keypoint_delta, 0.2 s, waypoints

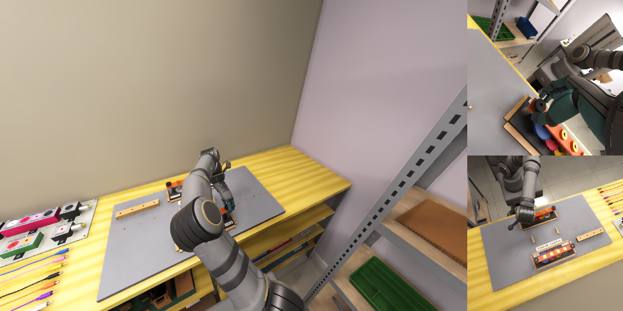R -27 527 419, 0 100 -1, 51 -1 -86, 30, tips 13 18 105, 20 60 105, 6 61 105. Base. Camera 625, 0 55 83, 100 0 0

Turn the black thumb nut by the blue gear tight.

R497499500485501478525500521t500500500i500500500m500500500
